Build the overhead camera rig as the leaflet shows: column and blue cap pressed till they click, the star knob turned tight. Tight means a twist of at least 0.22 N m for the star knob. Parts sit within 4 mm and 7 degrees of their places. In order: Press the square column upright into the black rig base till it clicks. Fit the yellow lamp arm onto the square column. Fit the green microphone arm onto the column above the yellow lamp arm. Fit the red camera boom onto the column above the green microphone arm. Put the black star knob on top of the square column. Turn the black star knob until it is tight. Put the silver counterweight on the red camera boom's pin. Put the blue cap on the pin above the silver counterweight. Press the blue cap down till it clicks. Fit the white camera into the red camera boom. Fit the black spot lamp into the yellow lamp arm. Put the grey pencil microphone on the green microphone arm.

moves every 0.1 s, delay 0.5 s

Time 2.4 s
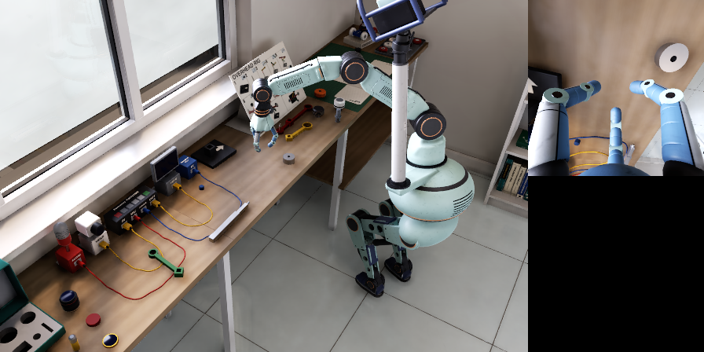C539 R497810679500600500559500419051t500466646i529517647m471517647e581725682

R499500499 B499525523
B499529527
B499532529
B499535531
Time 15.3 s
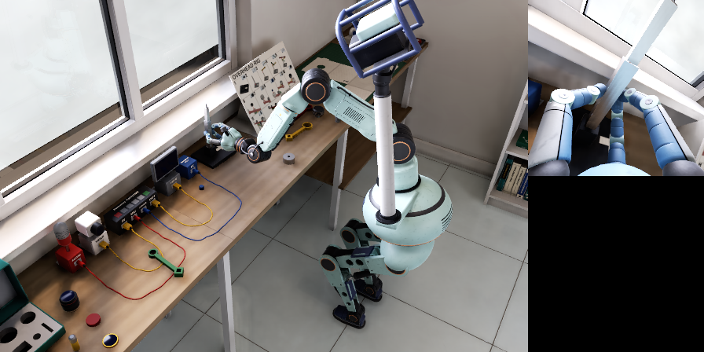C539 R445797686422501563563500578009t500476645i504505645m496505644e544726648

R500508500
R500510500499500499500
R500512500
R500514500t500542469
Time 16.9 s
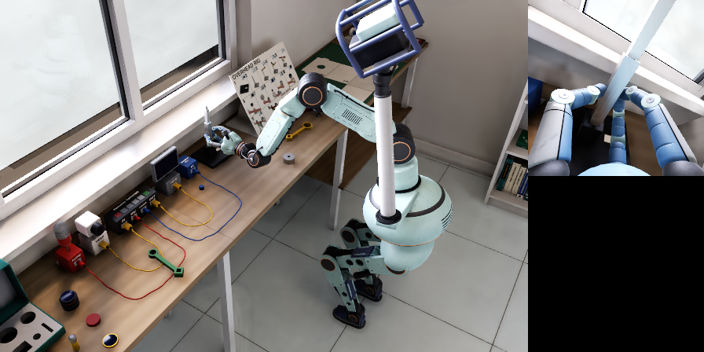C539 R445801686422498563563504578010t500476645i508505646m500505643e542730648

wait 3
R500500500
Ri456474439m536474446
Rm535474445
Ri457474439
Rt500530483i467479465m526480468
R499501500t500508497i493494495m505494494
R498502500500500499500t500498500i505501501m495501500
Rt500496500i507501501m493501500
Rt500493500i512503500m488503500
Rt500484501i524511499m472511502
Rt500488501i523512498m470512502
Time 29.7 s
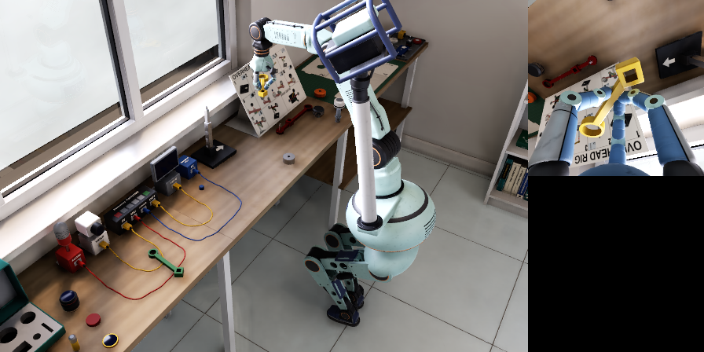C539 R495765716500600501400500501007t500485645i505508643m496508642e561699659

B517528501
B515524501
R501499500 B512519500
B509514500
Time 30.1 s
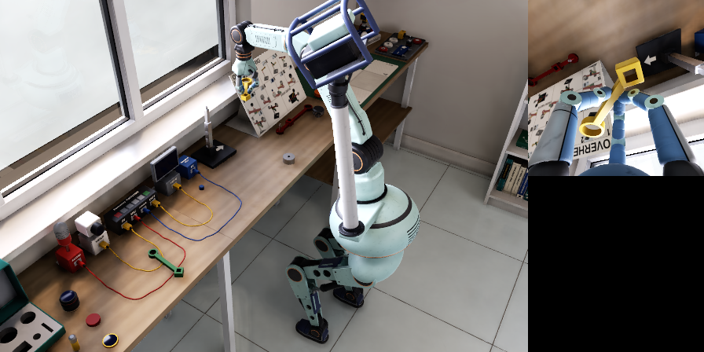C539 R478765709500600501400500501007t500485645i505508643m496508642e544699651

B506509500
hold
hold
hold
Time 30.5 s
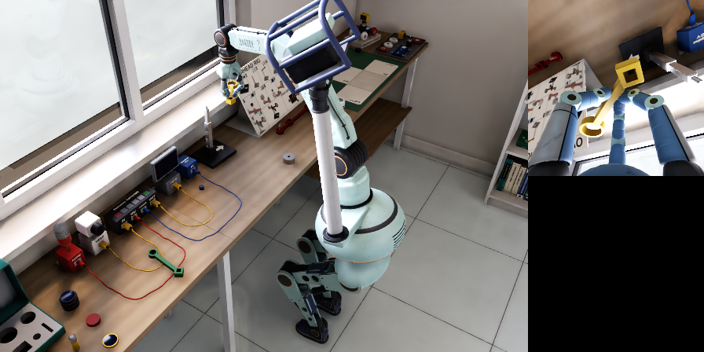C539 R464765702500600501400500501007t500485645i505508643m496508642e530699645

R487497500
R472494500
R466494501
R468494501
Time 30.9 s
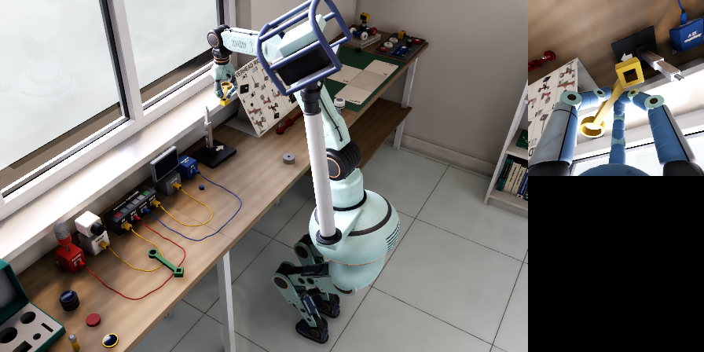C539 R459765700500600501400500501007t500485645i505508643m496508642e525699643

R476495500
R485497500
hold
R498499500
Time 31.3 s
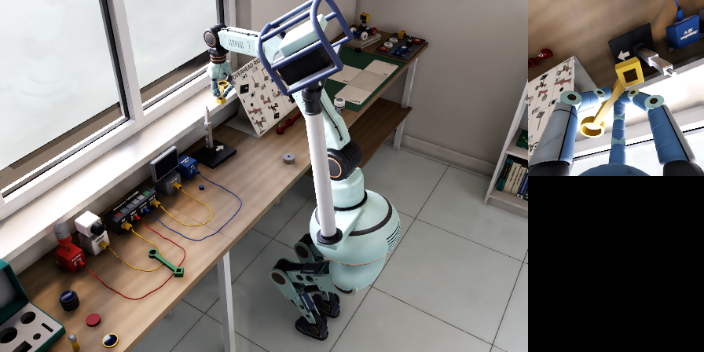C539 R454764701500600501400500501007t500485645i505508643m496508642e521703645

R500500500500499500500
hold
hold
hold
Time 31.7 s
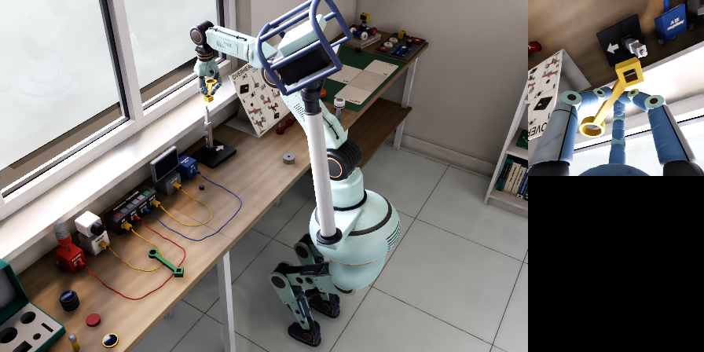C539 R443762701500600501400500501007t500485645i505508643m496508642e512711649

R500501497
R499503493500500501500
R498505489
R498507487500499501500
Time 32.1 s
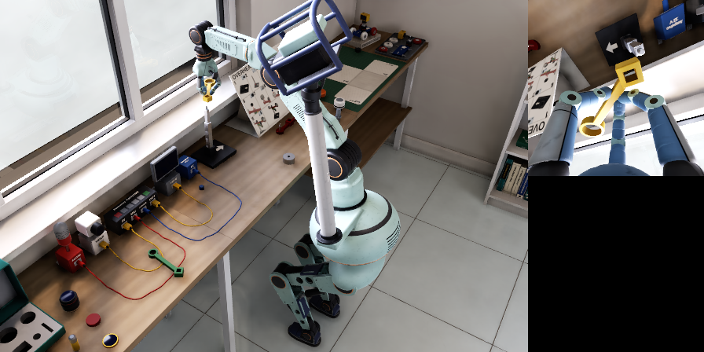C539 R442761701500600501400500500007t500485645i505508643m496508642e512711650

R498510488
R499512491
R500512495
R500510499
R500507500
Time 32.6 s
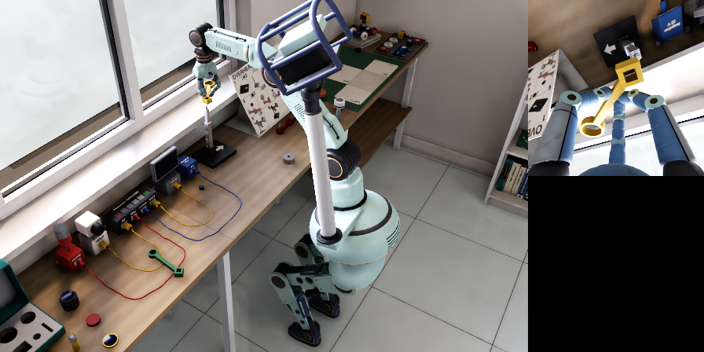C539 R442763698499600501400499500007t500485645i505508643m496508642e513709648

R500504500
hold
R500500501
hold
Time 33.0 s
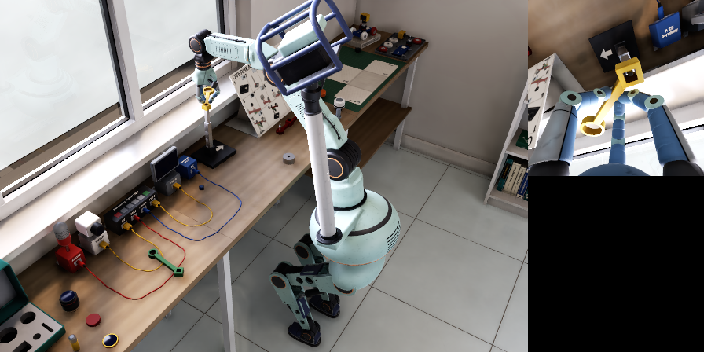C539 R442768694499600501400499499007t500485645i505508643m496508642e514707645

hold
hold
R500501500
hold
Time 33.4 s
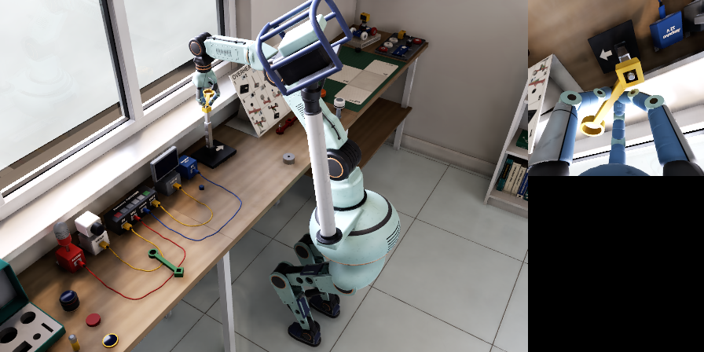C539 R441770694499600501400499499007t500485645i505508643m496508642e514707645

R500503499
R500504499
R500505500
R500505500
R500505500
R500505500
